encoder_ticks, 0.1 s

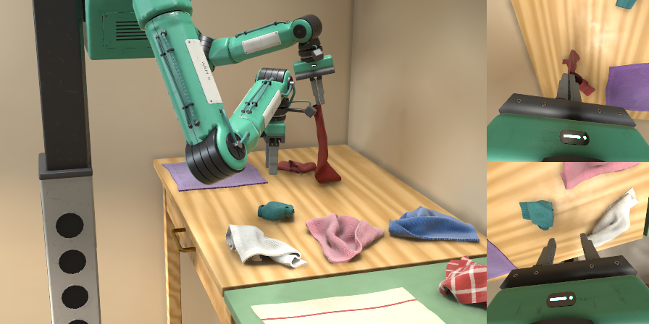R joints 13 29 -47 120 30 -106 66, 371 -139 309, -2 -1 -100, -17 -99 2, 50. L joints 39 25 -46 100 40 -97 -61, 602 136 405, 20 -8 -98, -93 30 -21, 2. Torso joints 885. Base. Camera -136 -1748 846, 25 92 -30, 97 -26 0
2193,2379,1508,3416,2395,840,2797,50,2487,2337,1528,3184,2502,942,1359,2,885,0,0,2048

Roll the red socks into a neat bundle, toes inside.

2193,2378,1508,3416,2395,840,2797,50,2461,2340,1507,3191,2497,955,1347,3,885,0,0,2048
